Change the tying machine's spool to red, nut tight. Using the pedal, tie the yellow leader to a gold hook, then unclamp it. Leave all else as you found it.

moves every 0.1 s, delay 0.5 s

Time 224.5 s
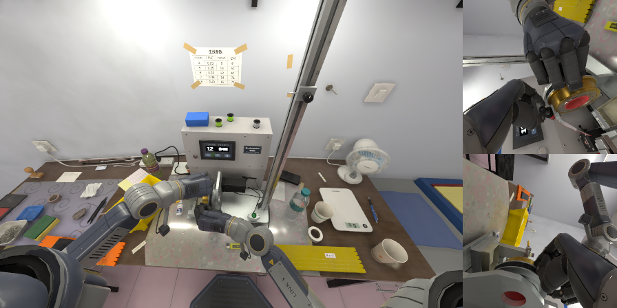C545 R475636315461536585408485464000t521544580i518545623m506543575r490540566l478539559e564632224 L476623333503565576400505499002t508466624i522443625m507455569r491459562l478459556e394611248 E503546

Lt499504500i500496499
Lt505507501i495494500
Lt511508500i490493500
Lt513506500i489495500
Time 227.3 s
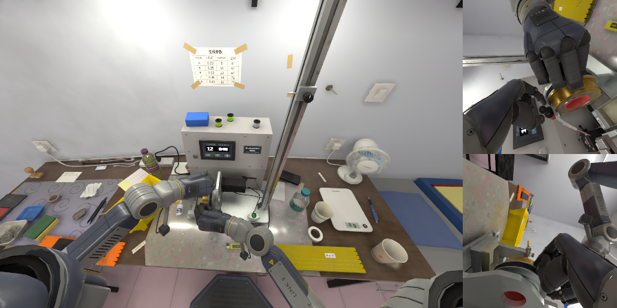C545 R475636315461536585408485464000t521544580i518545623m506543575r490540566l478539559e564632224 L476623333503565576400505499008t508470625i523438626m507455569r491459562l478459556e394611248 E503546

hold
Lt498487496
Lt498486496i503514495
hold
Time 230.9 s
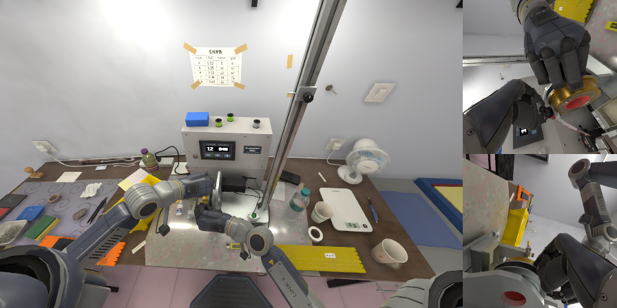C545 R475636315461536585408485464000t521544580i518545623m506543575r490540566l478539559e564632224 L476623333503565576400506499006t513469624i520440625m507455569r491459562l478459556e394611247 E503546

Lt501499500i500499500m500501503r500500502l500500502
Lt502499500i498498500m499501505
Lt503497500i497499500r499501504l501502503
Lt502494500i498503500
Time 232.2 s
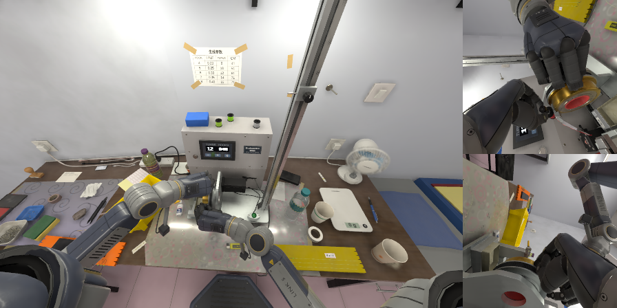C545 R475636315461536585408485464000t521544580i518545623m506543575r490540566l478539559e564632224 L476623333503565576400505499006t515469625i515439626m506456574r490460566l479461559e394611248 E503546

Lt505466484m500500497l501499497
Lm500500497r500500497
hold
L502501503500503504500m500500497r500499497l500500498
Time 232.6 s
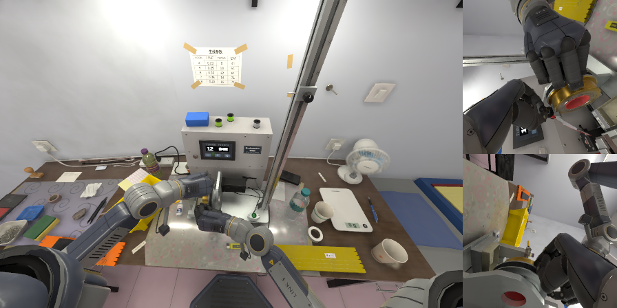C545 R475636315461536585408485464000t521544580i518544623m506543575r490540566l478539559e565632223 L476623333503565576400506499003t515466624i516441625m506456571r490460563l479461558e394611248 E503546

L502501503500507508500
L502501503500509510500m500500497r500499498l500499498
L502501503500509510500
L502501502500509510500m500499497r500499499l500499499
L502502502500509511500
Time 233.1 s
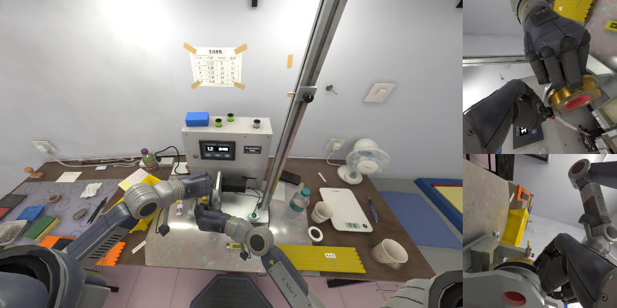C545 R475636315461536585408485464000t521544580i518545623m506543575r490540566l478539559e565632224 L476623333503565576400505499003t515466624i516441625m506456567r490460559l479460554e394611248 E503546

L502502502500509511500
L501502502500509510500t499466484i506531484r499499499l500499499
L501502502499506507500
L501502502499502504500
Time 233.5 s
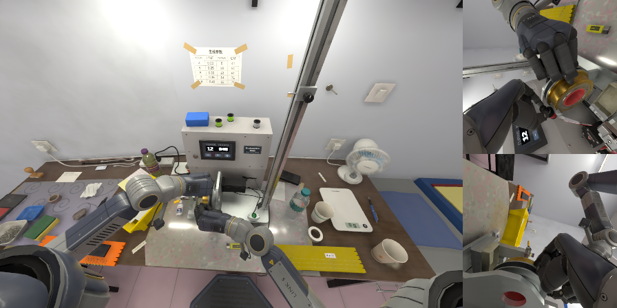C545 R475636315461536585408485464000t521544580i518544623m506543575r490540566l478539559e565632223 L476623333503565576401490512003t518466624i516441625m506455564r490459557l479459552e390604256 E503546

hold
hold
R503498505500501500500 Lt497467484i506532483r500499500
R505496507500502499500
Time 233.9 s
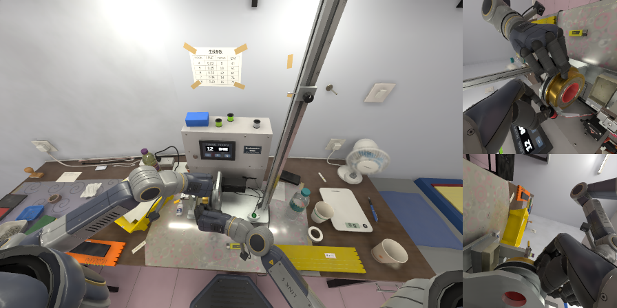C545 R475637315461537585408485464000t521544580i518545623m506543575r490540566l478539559e564632223 L476623333503565576406476525003t520466624i516441625m506454562r490458556l478458551e387597265 E503546

R504496504 L501503502
R506495497501502500500
R511494486503501500500
R518495475504501500500
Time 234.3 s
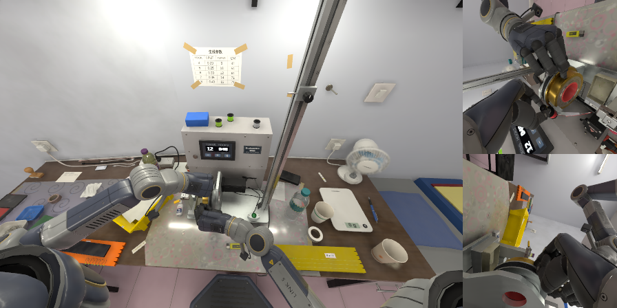C545 R475637315461537585408485464000t521544580i518544623m506543575r490540566l478539559e564632223 L476622333502565576407474526003t520466624i516441625m506454562r490458556l478458551e387595267 E503546

R531502474505501500500i500498499 Lt496467484
R541509478507501499500i498508504
R544511483508501499500i498510505
R543511485508501499500i498509504
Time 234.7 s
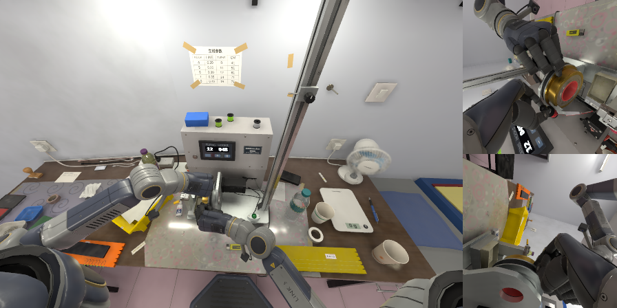C545 R476634313463536585407486465000t521544580i518542622m506543575r490540566l478539559e565632221 L476623333503566575407474526003t519466624i516441625m506454562r490457556l478458551e387595265 E503546

R535510488507501499500
R525507491505501500500
R513503496503501500500
R504501499 Lt496467484i507532482
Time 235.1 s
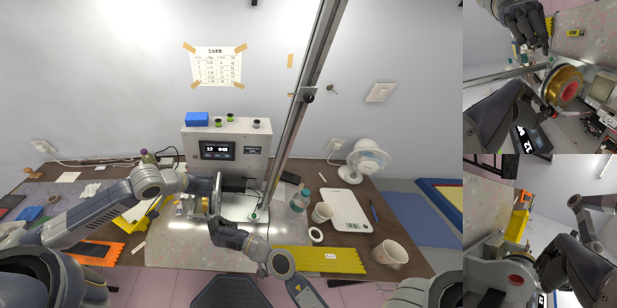C545 R491636303464529589407490466000t521544580i518541622m506543575r490540566l478539559e575624207 L476623333502565576407474525003t519466624i516441625m506454562r490457556l478458551e387595266 E503546

hold
R501500499
hold
L501502499499500500500
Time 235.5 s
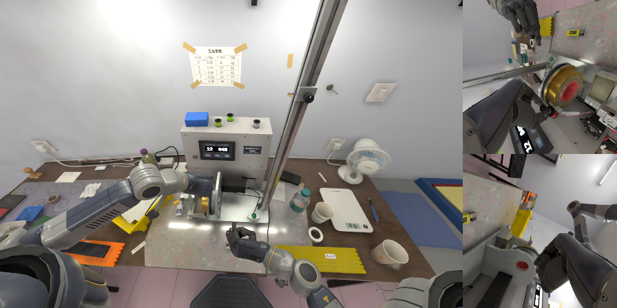C545 R504639299465521591406493466000t521544580i517548624m506543575r490540566l478539559e581614196 L476623333502566576407474525003t518466624i516441625m506454562r490457556l478458551e387595265 E503546

L501503503493501500500
L500504508486501501500
L501505511484501501500t496467484i506532482
L501506512483500501500
L501507511483500502500
L501506511484500501500
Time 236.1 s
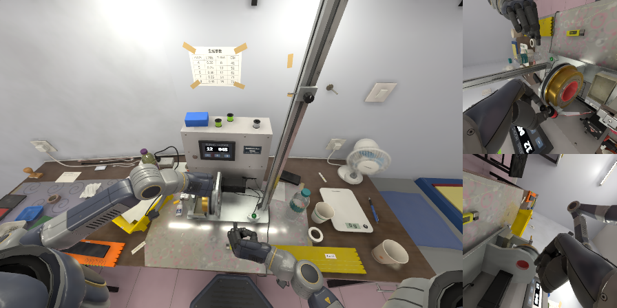C545 R505639299466521592406493466000t521544580i517548624m506543575r490540566l478539559e580614195 L476623333502566575407474525003t517466624i516441625m506454562r490457556l478458551e387595266 E503546

L501506510484500501500
L502506509485501501500
L502504505491501501500
L501501501
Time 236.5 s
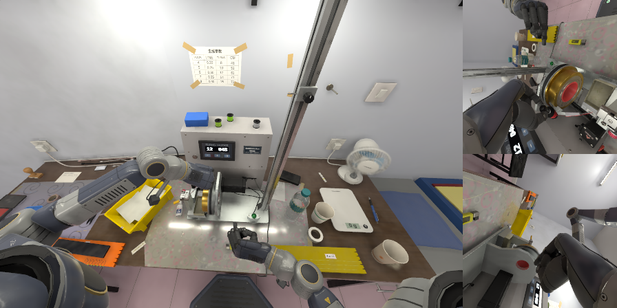C545 R504639299466521592406493466000t521544580i517548624m506543575r490540566l478539559e580614194 L476625337503581559407480531003t515466624i516441625m506454562r490457556l478458551e388590276 E503546

Lt501467485i505531483
L501500498500500500500
L501500498t501474490i504525489
Lt500491497i501509497
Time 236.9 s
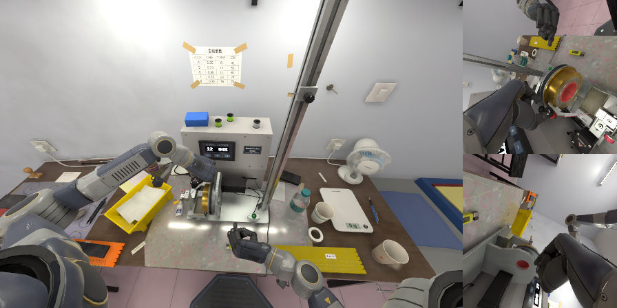C545 R504639299466521592406493466000t521544580i517548624m506543575r490540566l478539559e580614194 L476627341502592538407487535003t513466624i516441625m506454562r490457556l478458551e394587286 E503546

Lt500501500i500499500
Lt500502500i501498500
Lt500502500i500497500
Lt500503499i500496500
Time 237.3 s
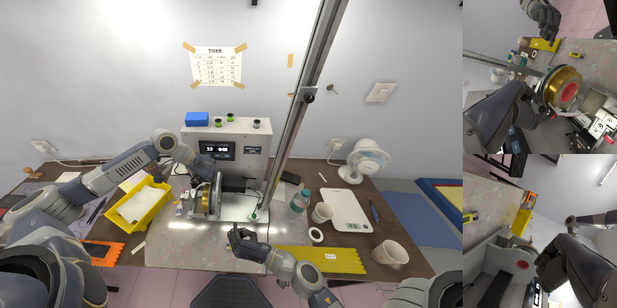C545 R504639299466521592406493466000t521544580i517548624m506543575r490540566l478539559e580614194 L476628342502593535407488536003t513467624i517441625m506454562r490457556l478458551e394587287 E503546

Lt501504499i499496500m500501505r500500503l501502502
Lt501503500i499497500m500503506r500501504l500501503
Lt501501500i499498500m500501505r500502507l501502506
Lm500502504l500501503
Lt501499500m500501504r500500503l501502503
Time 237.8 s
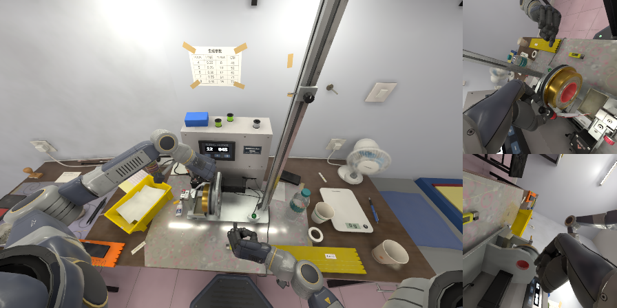C545 R504639299466521591406493466000t521544580i517548624m506543575r490540566l478539559e580614194 L476628341502594535407488536008t513470624i517439625m506454562r490457556l478458551e394587287 E503546

Lr500500502l501501503
Lm500500502r500500502
Lm500499502
Lr500501501
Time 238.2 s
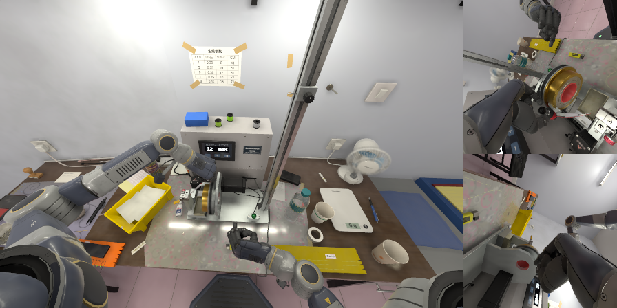C545 R504639299466521591406493466000t521544580i517548624m506543575r490540566l478539559e580614194 L476628341502594535407488536013t514474624i516434625m506457568r490459560l478460554e394587288 E503546

L500499498m500499502l500500501
L500498496
L499498496m500499502
Lm500499501
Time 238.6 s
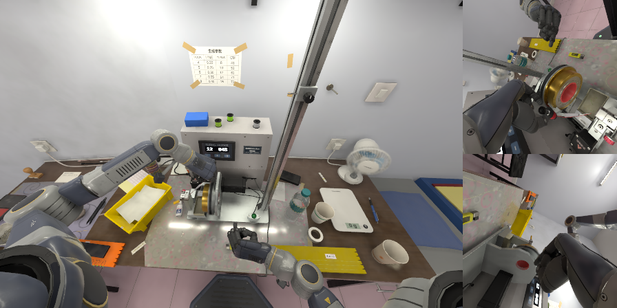C545 R504639299466521591406493466000t521544580i517548624m506543575r490540566l478539559e580614194 L476628342502594535407488536012t515473624i515434625m506458571r490459565l479461559e394587288 E503546

hold
hold
L501496497
L501490495e497492501
L500482493
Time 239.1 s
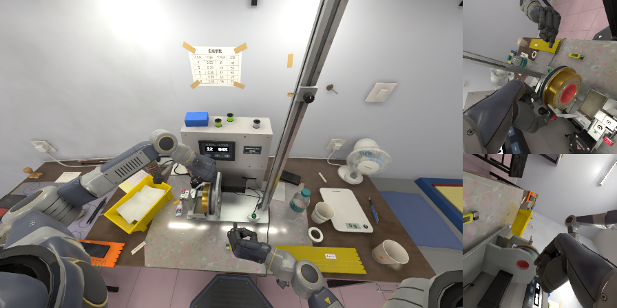C545 R504639299466521591406493466000t521544580i517548624m506543575r490540566l478539559e580614194 L476627341502594535407488536012t515473624i515434625m506457574r490460566l479461560e394587287 E503546

L499476490
L499475489
L500479491
L500488494
hold
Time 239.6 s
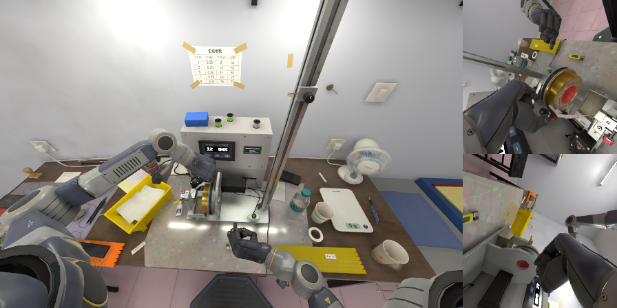C545 R504639299466521591406493466000t521544580i517548624m506543575r490540566l478539559e580614194 L476625340502594535407488536012t515473624i515434625m506456574r490460566l479461560e393585287 E503546

hold
hold
E507500
L501499499 E528501
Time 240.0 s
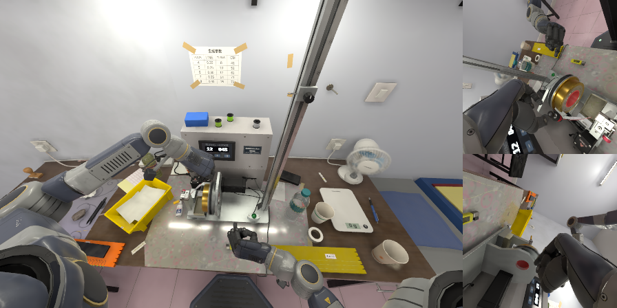C545 R504639299466521592406493466000t521544580i517548624m506543575r490540566l478539559e580614194 L475616336502593536407488536012t515473624i515434625m506456574r490460566l479461560e391581287 E503546

E558503
E591504
E619505
E637506
E643506
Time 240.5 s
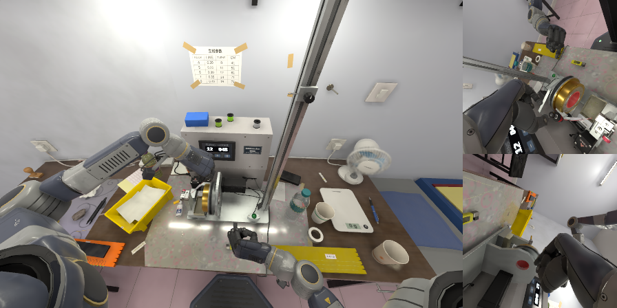C545 R505639299466521592406493467000t521544580i517548624m506543575r490540566l478539559e580614194 L476615336502594535408488536012t515473624i515434625m506456574r490460566l479461560e392581288 E503546

E638506
E621505
E593504
E558503
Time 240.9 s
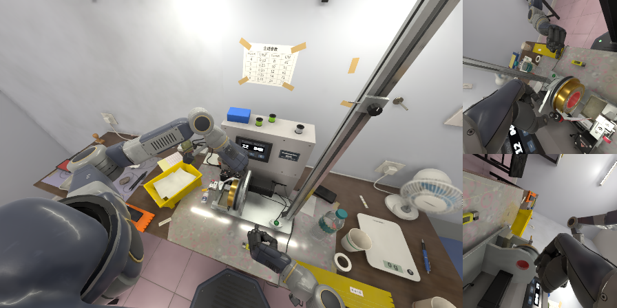C546 R532639292506521598400493507000t521544580i517548624m506543575r490540566l478539559e559613166 L521614337516594532430488570012t515473624i515434625m506456574r490460566l479461560e424580327 E527547

hold
hold
hold
hold
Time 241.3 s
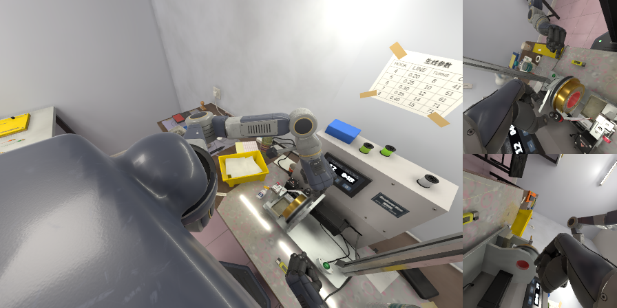C548 R559638268554521581418493557000t521544580i517548624m506543575r490540566l478539559e518613146 L572614313530594519475488596012t515473624i515434625m506456574r490460566l479461560e483580353 E557548

hold
hold
hold
E490499
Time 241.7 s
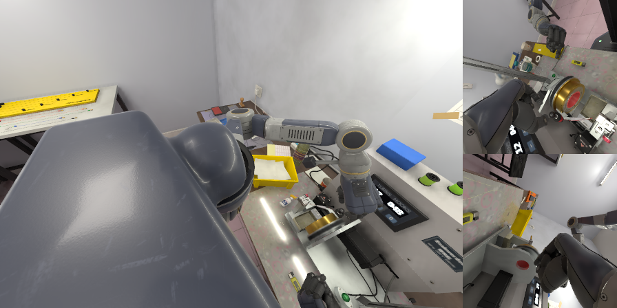C548 R565638256569521569431493572000t521544580i517548624m506543575r490540566l478539559e501613144 L587614298533594513495488599012t515473624i515434625m506456574r490460566l479461560e508580354 E569549

E469497
E440495
E410493
E383491
E361489
E347488
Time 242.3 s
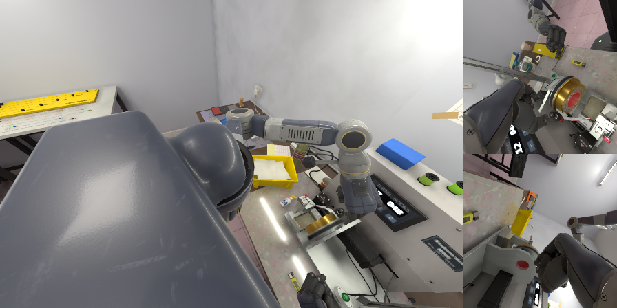C548 R565638257568521570429493570000t521544580i517548624m506543575r490540566l478539559e503613144 L586614299533594513493488599012t515473624i515434625m506456574r490460566l479461560e506580355 E568549

E340487
E343487
E353488
E371489
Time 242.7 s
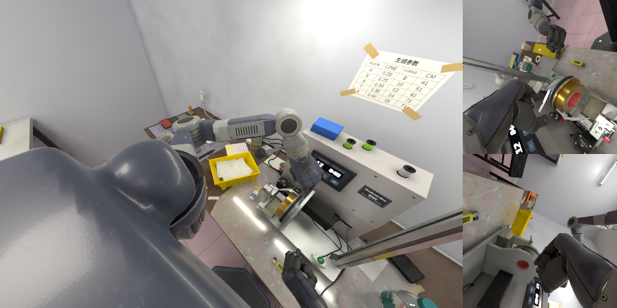C546 R549639280535521591407493537000t521544580i517548624m506543575r490540566l478539559e537613151 L552614326525594525455488588012t515473624i515434625m506456574r490460566l479461560e457580346 E545547

E395492
E426494
E458497
hold
